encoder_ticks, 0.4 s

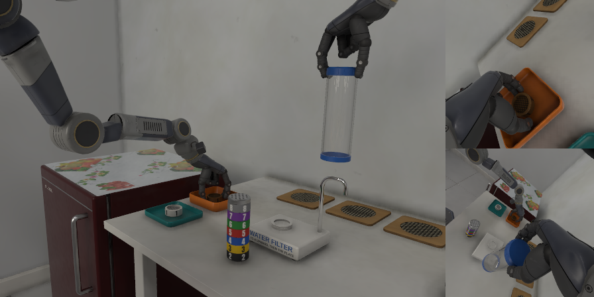R joints -9 101 91 43 -64 -116 -113, 592 -218 399, -1 0 -100, 2 100 0, 52, tips 15 13 124, 25 79 125, 6 80 126, -10 43 56, -22 42 51. L joints 5 36 2 45 17 -47 -27, 645 212 24, -1 -5 -100, -98 21 0, 56, tips 15 -12 125, 24 -82 126, 6 -82 126, -10 -40 65, -22 -40 58. Torso joints 656. Base. Camera -76 -592 388, 67 72 -19, 73 -68 1
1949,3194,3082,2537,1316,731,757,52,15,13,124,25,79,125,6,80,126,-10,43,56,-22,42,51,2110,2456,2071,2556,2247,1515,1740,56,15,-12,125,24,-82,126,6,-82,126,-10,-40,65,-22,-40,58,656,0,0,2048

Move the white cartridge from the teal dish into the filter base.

1949,3195,3082,2537,1316,731,757,37,19,52,113,23,59,121,6,60,120,-10,43,56,-22,42,51,2109,2454,2070,2575,2242,1500,1748,55,15,-11,125,24,-82,125,7,-83,126,-10,-40,66,-22,-39,60,656,0,0,2048
